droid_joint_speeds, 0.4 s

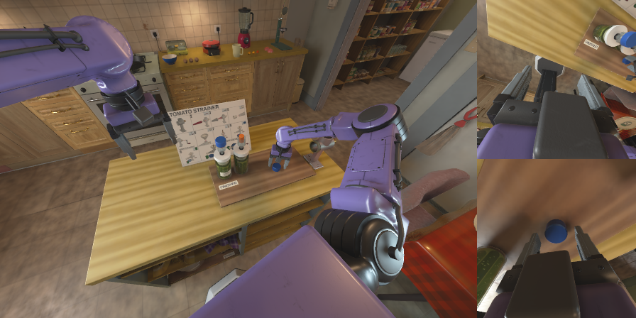R joints 124 64 15 87 -53 -57 65, 454 -508 49, 0 0 -100, -70 -71 0, 70. L joints 150 -5 41 73 14 -97 71, 489 -14 425, 0 0 -100, 0 -100 0, 94. Torso joints 825. Base. Camera 115 -42 718, 55 -35 -76, -54 -84 0

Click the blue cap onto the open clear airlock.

[-0.14, -0.05, 0.04, -0.06, 0.03, 0.09, -0.05, 0.68, 0.01, 0.00, 0.00, 0.01, 0.00, 0.00, 0.00, 0.00, 0.000, 0.000, 0.000, 0.000]
